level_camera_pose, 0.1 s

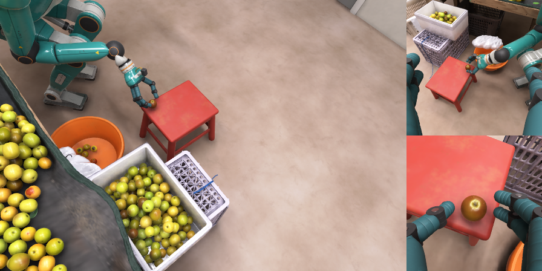R -91 939 693, 60 67 -43, -45 -16 -88, 49, tips 0 -33 145, 12 32 147, -12 32 147. L -13 501 973, -33 52 -79, -91 5 41, 126, tips 0 75 145, 12 -74 147, -12 -74 147. Camera 1241, 12 86 49, 99 -14 0
R477735423560567457455484412049t500500500i500500500m500500500 L497625493467552421409505541126t500500500i500500500m500500500

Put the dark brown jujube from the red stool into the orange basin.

R479739422561567457455484412041t500505500i500495500m500495500
